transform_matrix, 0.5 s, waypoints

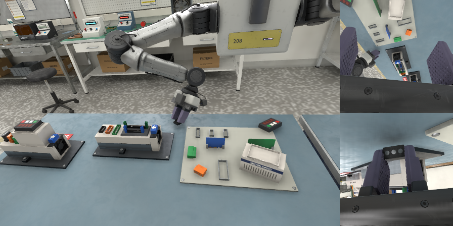R 386 -307 28, 50 -39 -77, 61 79 0, 23. L 598 61 372, 3 -8 -100, 90 -43 6, 94. Base. Camera 959 -200 476, -79 -19 -58, -16 98 -11
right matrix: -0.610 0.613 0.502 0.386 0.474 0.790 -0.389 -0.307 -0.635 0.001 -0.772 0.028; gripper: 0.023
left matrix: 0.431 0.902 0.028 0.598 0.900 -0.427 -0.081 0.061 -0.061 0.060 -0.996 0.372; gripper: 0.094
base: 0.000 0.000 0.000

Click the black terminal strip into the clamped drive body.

right matrix: -0.584 0.800 0.135 0.420 0.778 0.599 -0.188 -0.390 -0.231 -0.005 -0.973 0.098; gripper: 0.013
left matrix: 0.431 0.902 0.028 0.598 0.900 -0.427 -0.081 0.060 -0.062 0.060 -0.996 0.372
